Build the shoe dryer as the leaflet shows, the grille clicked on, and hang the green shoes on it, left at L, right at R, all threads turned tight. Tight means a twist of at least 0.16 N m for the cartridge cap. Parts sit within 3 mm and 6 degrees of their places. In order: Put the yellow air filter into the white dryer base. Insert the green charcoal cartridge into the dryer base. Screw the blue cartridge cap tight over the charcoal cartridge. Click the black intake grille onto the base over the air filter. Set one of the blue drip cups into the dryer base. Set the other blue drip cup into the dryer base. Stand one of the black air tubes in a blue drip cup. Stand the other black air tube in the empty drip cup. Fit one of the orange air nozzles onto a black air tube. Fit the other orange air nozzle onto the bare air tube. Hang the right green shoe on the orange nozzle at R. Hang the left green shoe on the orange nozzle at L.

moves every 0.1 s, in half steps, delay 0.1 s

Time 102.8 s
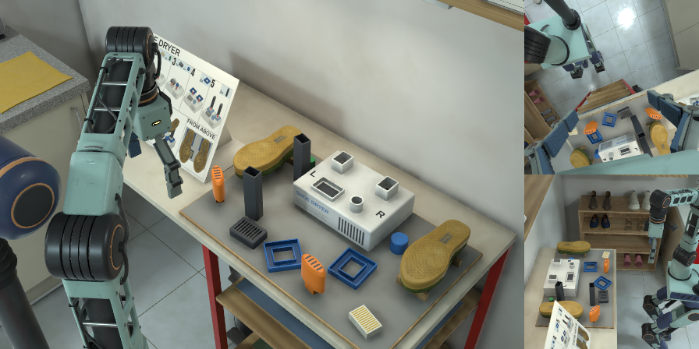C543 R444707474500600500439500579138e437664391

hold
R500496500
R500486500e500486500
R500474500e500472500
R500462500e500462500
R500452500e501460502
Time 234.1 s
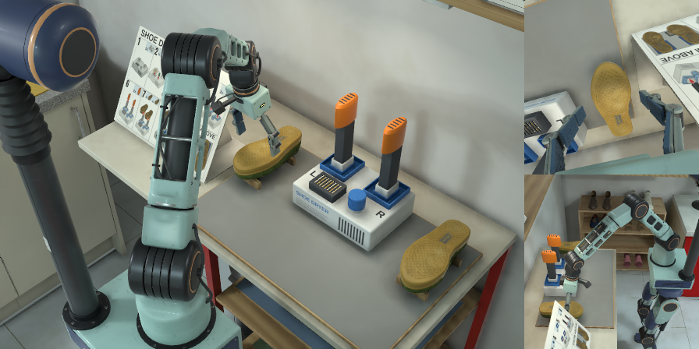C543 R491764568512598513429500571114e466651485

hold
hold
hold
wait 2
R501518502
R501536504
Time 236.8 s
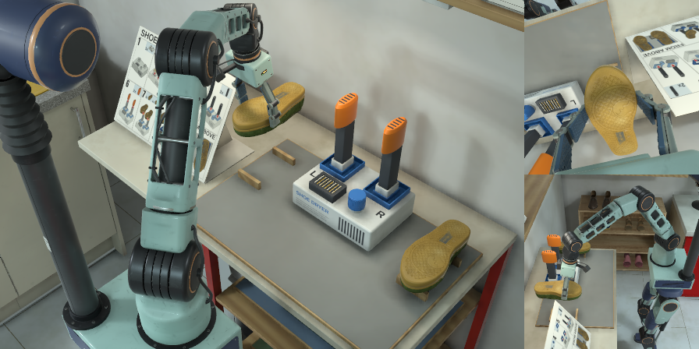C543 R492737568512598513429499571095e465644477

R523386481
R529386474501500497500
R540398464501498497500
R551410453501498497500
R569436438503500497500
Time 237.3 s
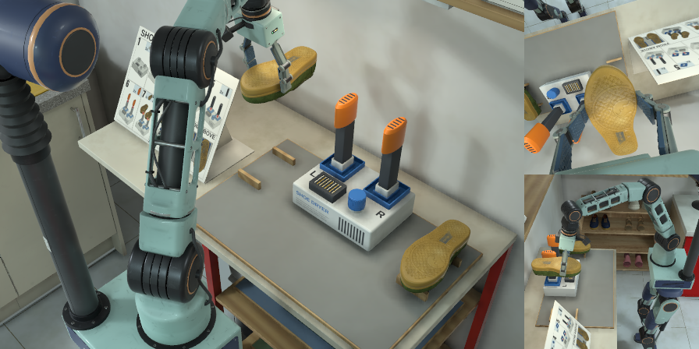C543 R500707560512598514429499570095e466638468

R579464426502500495500
R584486422
R586494421500498496500
R588498420502498495500
R587496418502500495500
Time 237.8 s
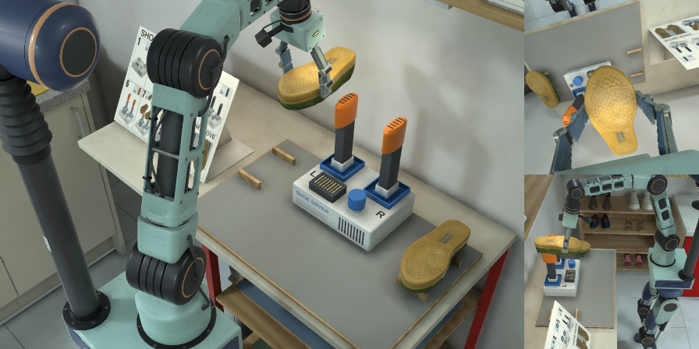C543 R522701540515598516428500569095e468632454

R585496419502500495500
R582500422
R577504426503500497500
R571508433503500497500
R558514444500500496500
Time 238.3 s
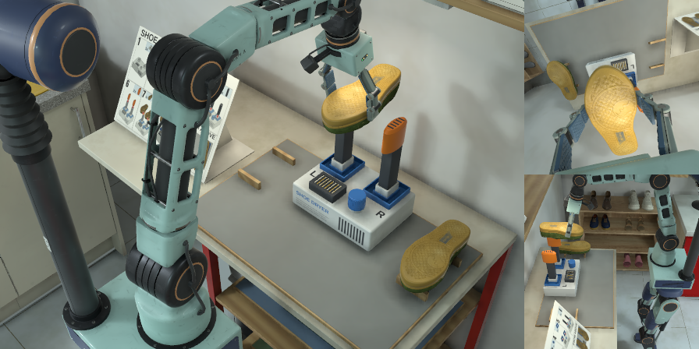C543 R544701519517597519427500569095e470630444

R543520461500500496500
R523522481
R508518493
R500510500
R498504501
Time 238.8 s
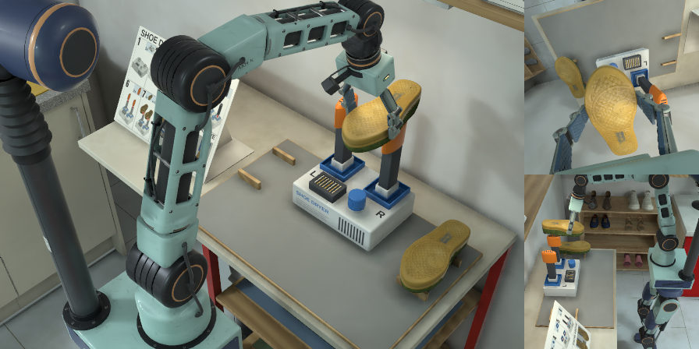C543 R552706512519596519427501568095e471630443

hold
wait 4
R497500499
R497504497502500499500
R496508495
R499508496
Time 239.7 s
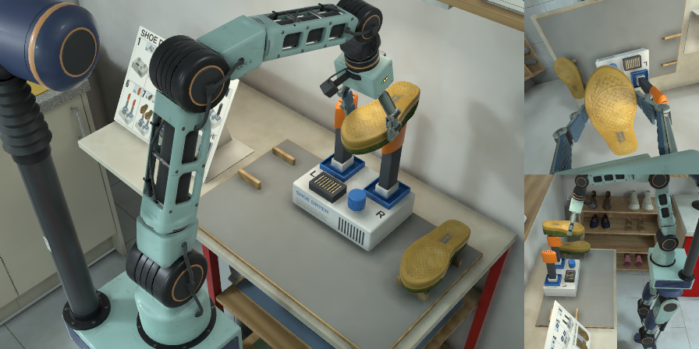C543 R551707512519596520427501568095e471630442

R499510498
R500510500
R500510500
R500510500
R500510500
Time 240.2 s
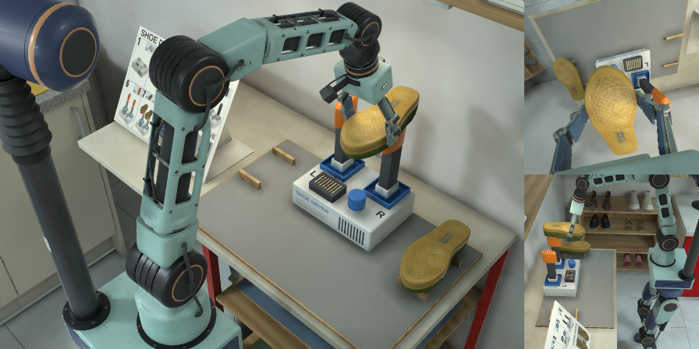C543 R551710511519596520427501568095e471630442

R498510501
R498508501
R500508500
R500510500
R500510500
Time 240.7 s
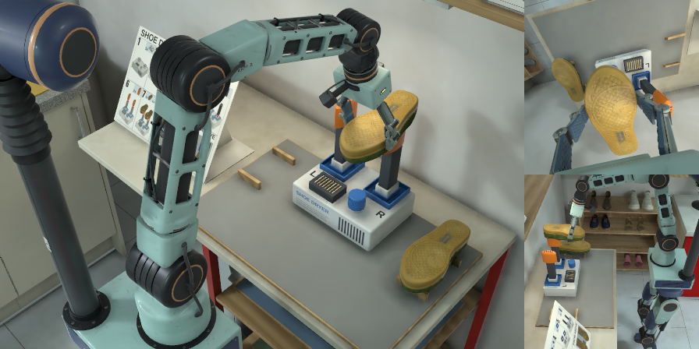C543 R551713511519596520427501568095e471630443

R500510500
R499510498
R499510498
R500508500
R500508500
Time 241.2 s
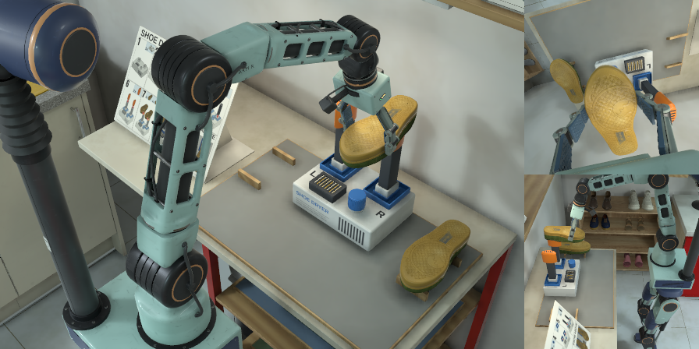C543 R551716511519596520427501568095e471630443

R500510500
R500510500
R500510500
R500510500
R500510500
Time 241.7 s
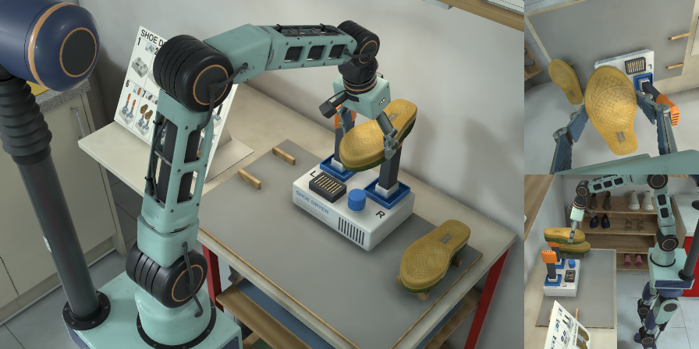C543 R551719511519596520427501568095e472630443

R501510502
R501510502
R500508500
R500508500
R500506500
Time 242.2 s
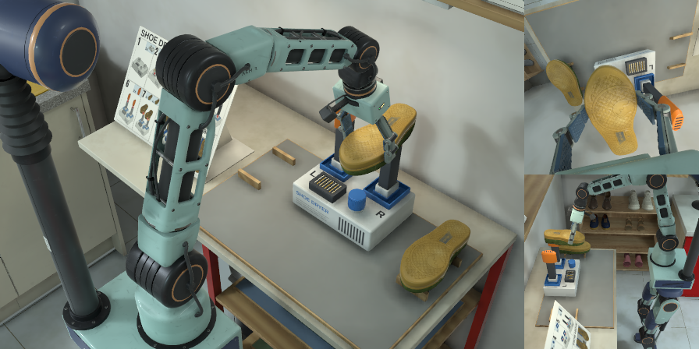C543 R552722512519596520427501568095e473630444

R500504500
hold
hold
hold
R497504497503500497500
R493508494508502493500
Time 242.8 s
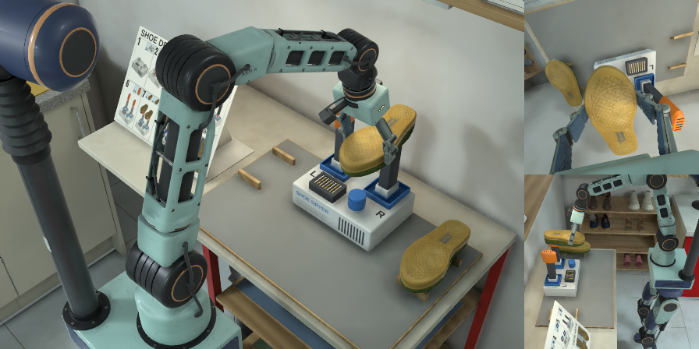C543 R552723512520596520427501568095e473630444

R490510491510502492500
R493510492508500493517
R496506495
hold
hold
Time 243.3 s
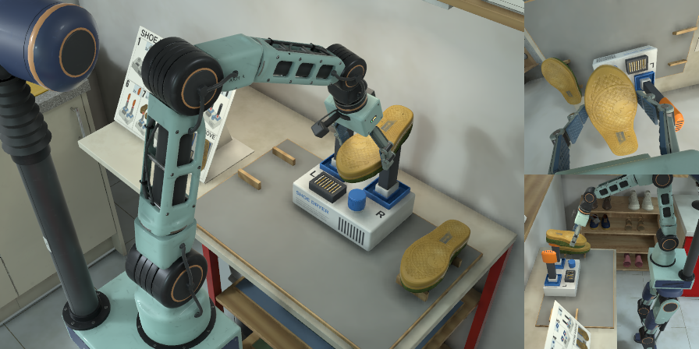C543 R550725510526593527427500569106e469629440

R500498500
R500482500
R502462499
R506450493
R516448486498500501500
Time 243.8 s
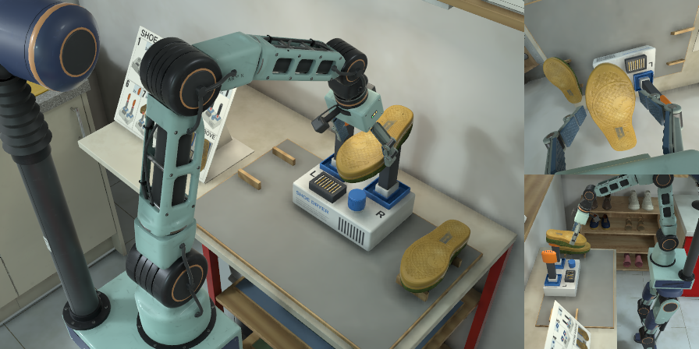C543 R550721510525593526427500569112e468628439

R541456461497500503500
R560470439495502504500
R567484432495502504500
R560492437495500504500
R553500446495500504500
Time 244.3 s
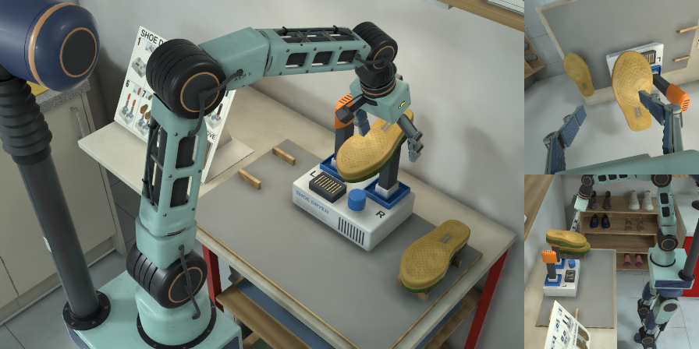C543 R561711499523594523428501569112e471629438

R550510451495502504503
R554530446495502504503
R559550440495502504503
R551570447495502504500
R538582460
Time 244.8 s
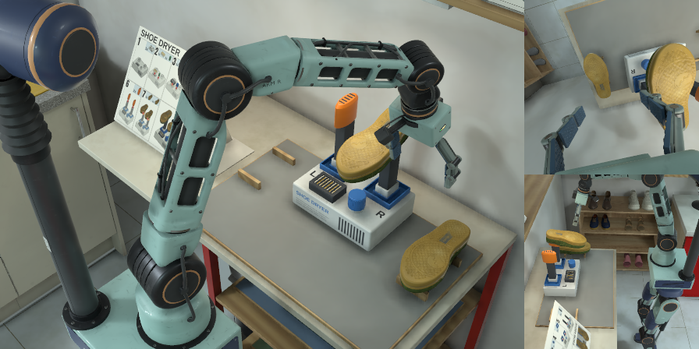C543 R576717484519596519428500570115e481632441

R525586476498500501500
R516588481
R511586489
R505584492497502499500
R502578495
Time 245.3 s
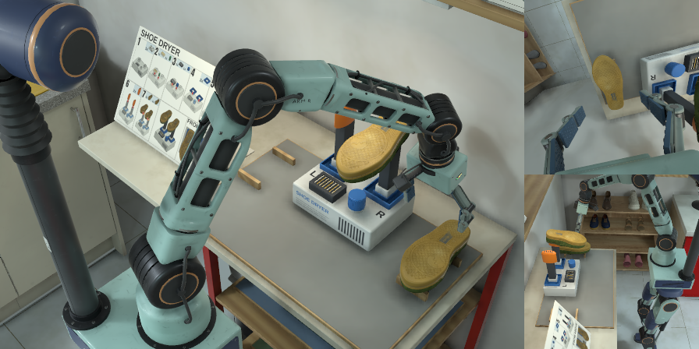C543 R583740476517597517428500570115e493637444

R502576499
R502574499
R500566500
R497546499e517514511
R499530498e510510509
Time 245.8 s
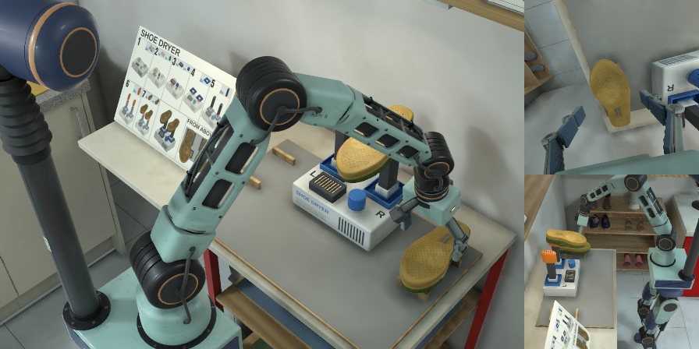C543 R583760476517597516429501570115e500643447

R500514500e506506504
R500506500e503502501
hold
hold
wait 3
R499518503
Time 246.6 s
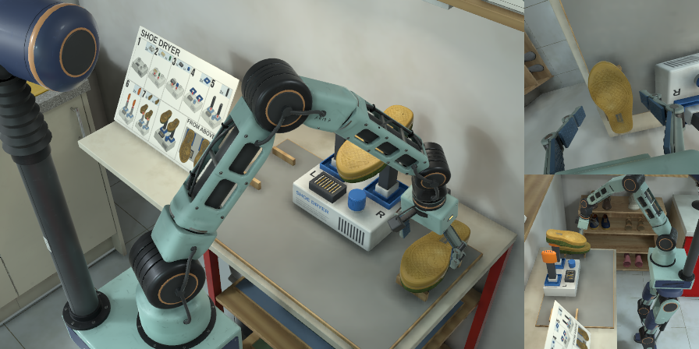C543 R583764476518597516429501570115e502644448

R500536504
R501548502
R502548499
R500538500
R498524501500500500469
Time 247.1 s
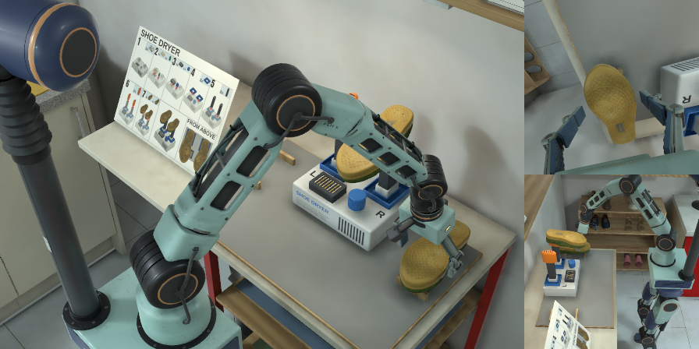C543 R583773476518597516429501570115e506648450

R498510501
hold
R500500500
hold
hold
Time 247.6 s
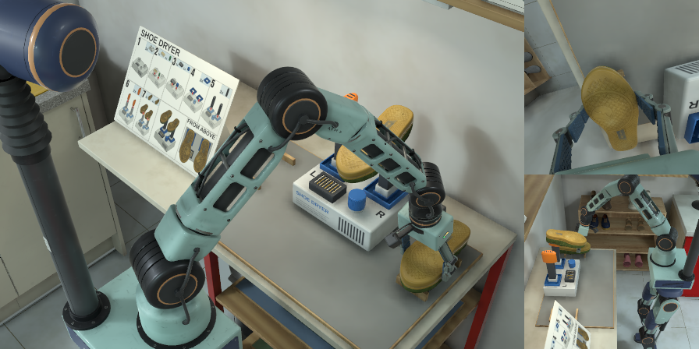C543 R583777476518597516429501570096e508649450

R500498500
R500484500
R500462500
R501432502502500499500
R499410503
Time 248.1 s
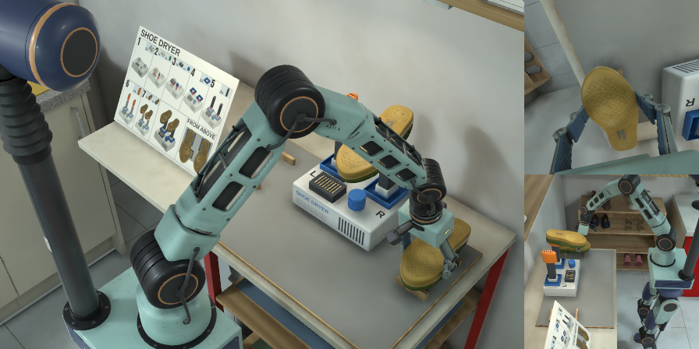C543 R583773476517597516429501570095e506648450

R499392503
R497382503
R496374506
R494374507
R492374512
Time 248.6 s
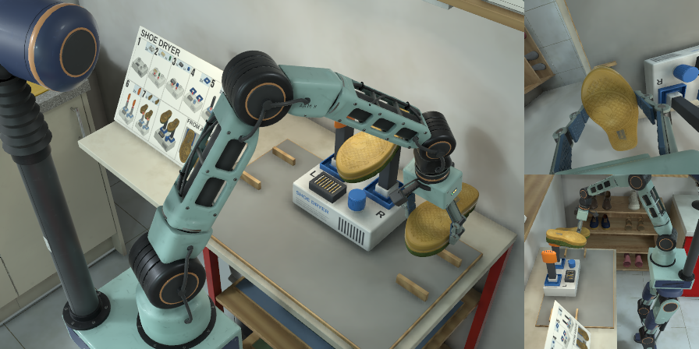C543 R582744477518597516429501570095e494638446

R487378516
R482378520502500499500
R476380526
R465388537501500497500
R455396551
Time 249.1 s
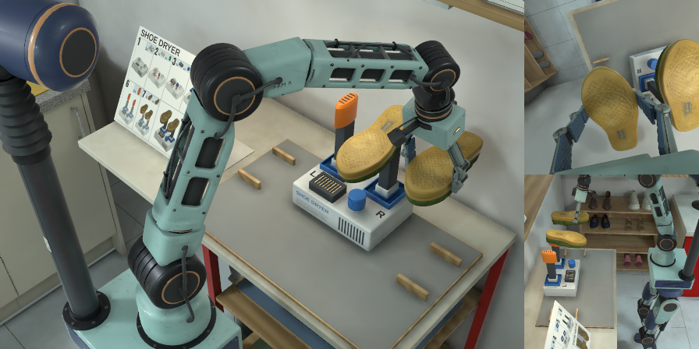C543 R579714481518597517429501571095e483633442

R437428566504500499500
R426460581506500498500
R418486588503500497500
R414498590503502497500
R411502593506500498500
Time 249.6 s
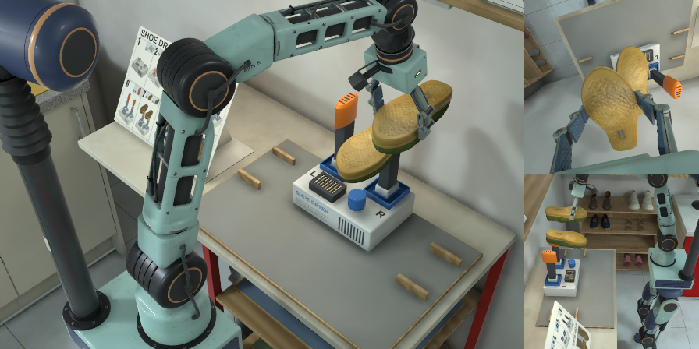C543 R561695500521596518430502571095e472630440

R412502590506500498500
R413504588506500498500
R417508586504500499500
R423514580504500499500
R431522573504502499500
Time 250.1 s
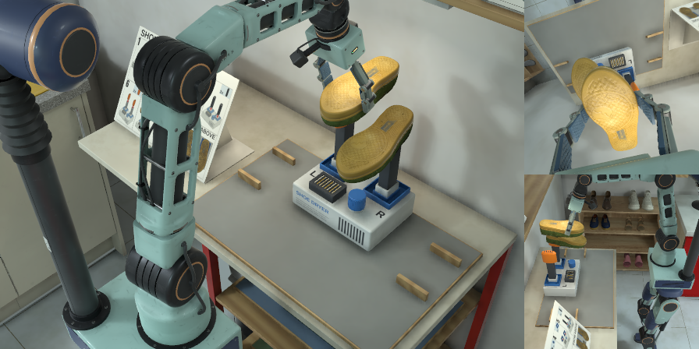C543 R540696522523595521431501572095e466629441

R447534554504500499500
R465540537
R483536517502500499500
R496526506
R500514500
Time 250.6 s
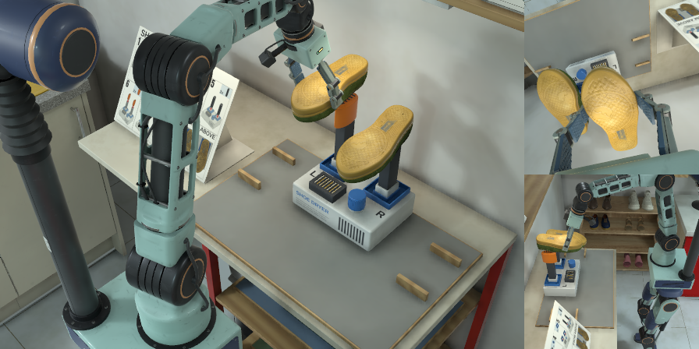C543 R525704537525594523431501572095e465629445

hold
hold
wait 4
R500500500
R502504499502502499500
R501508497
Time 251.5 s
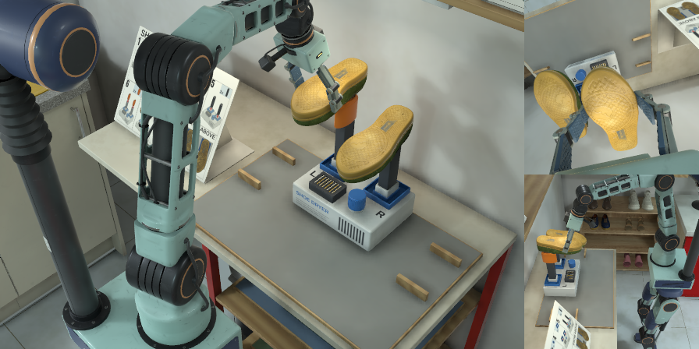C543 R525707537525594523431501573095e465629446

R499510498
R499510498
R500510500
R500510500
R500510500
